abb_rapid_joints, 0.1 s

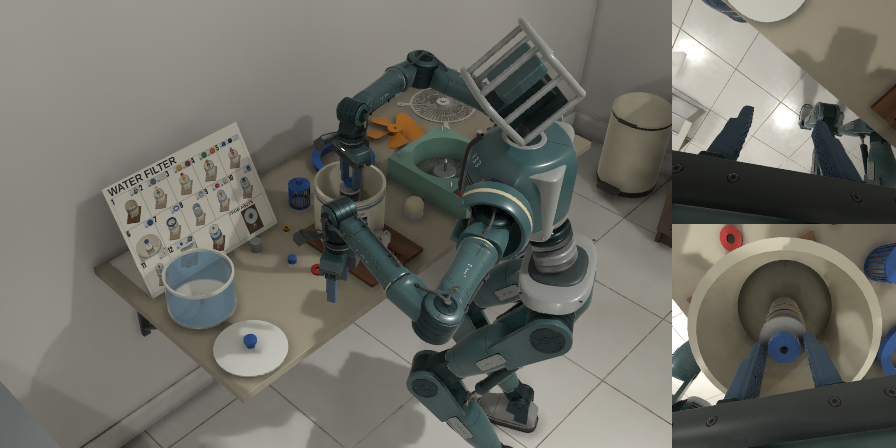R joints 100 13 -89 88 -80 93 -157, 444 9 912, 0 1 -100, 80 -60 -1, 42. L joints 96 87 -79 119 99 -104 33, 339 398 925, 1 0 -100, 0 -100 0, 64. Torso joints 271. Base. Camera -133 1730 2297, 26 -72 -64, -94 -34 0
T_ROB_R: MoveAbsJ [100.2,12.7,-89.4,88.2,-79.9,92.8,-157.1], vmax, fine, tool0;
T_ROB_R: g_MoveTo 41.8;
T_ROB_L: MoveAbsJ [96.2,87.4,-78.9,118.9,98.6,-104.4,32.7], vmax, fine, tool0;
T_ROB_L: g_MoveTo 64.2;
Set_torso [270.5];
Set_base [0.0,0.0,0.0];

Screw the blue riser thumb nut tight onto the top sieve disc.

T_ROB_R: MoveAbsJ [100.2,12.7,-89.3,88.2,-79.9,92.8,-157.1], vmax, fine, tool0;
T_ROB_R: g_MoveTo 35.8;
Set_base [0.0,0.2,0.0];
